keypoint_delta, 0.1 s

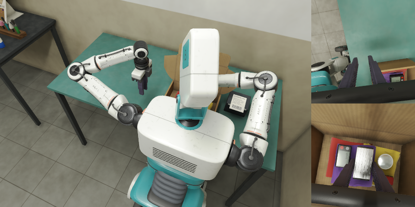R 218 963 801, 14 94 31, 91 0 -40, 48. L -60 840 777, 0 100 0, 41 0 91, 30. Base. Camera 1018, 0 77 63, 100 -1 0

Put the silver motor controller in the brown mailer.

R500509500486500506514500494 L500500500 B500500500
